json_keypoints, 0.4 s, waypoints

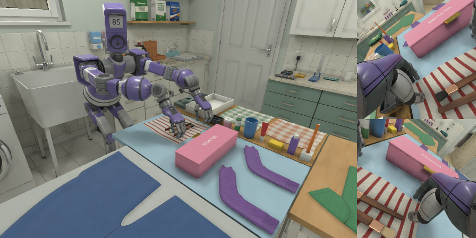R 764 -114 39, 0 4 -100, 100 -4 0, 34, tips 15 23 124, 21 72 125, 4 72 125, -12 72 122. L 771 78 40, 0 -4 -100, -100 3 0, 34, tips 15 -22 124, 21 -72 125, 4 -72 125, -12 -73 122. Base. Camera 1329 -759 542, -59 68 -45, 75 66 3
{"right": {"points": [764.0, -118.4, 159.1, 736.7, -112.9, 39.3, 791.0, -114.8, 39.2], "thumb": [15.1, 22.6, 124.1], "index": [20.7, 71.8, 125.4], "middle": [3.9, 72.0, 125.4], "ring": [-12.3, 72.3, 121.8]}, "left": {"points": [770.8, 82.2, 160.1, 743.7, 78.7, 40.1, 797.9, 76.9, 40.2], "thumb": [15.3, -22.5, 123.9], "index": [20.7, -71.7, 125.0], "middle": [4.2, -71.8, 124.8], "ring": [-12.2, -72.6, 121.8]}, "base": [0.0, 0.0, 0.000]}

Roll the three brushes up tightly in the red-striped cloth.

{"right": {"points": [764.8, -119.1, 156.1, 737.8, -113.6, 36.2, 792.7, -115.5, 36.3], "thumb": [15.2, 22.0, 124.2], "index": [20.6, 72.0, 125.4], "middle": [4.1, 72.5, 125.3], "ring": [-12.3, 72.2, 121.9]}, "left": {"points": [772.6, 80.4, 157.0, 745.1, 77.3, 37.1, 800.0, 75.5, 37.1], "thumb": [15.4, -21.9, 124.0], "index": [20.7, -72.0, 124.9], "middle": [4.1, -71.2, 125.1], "ring": [-12.2, -72.5, 121.9]}, "base": [0.1, 0.1, 0.000]}
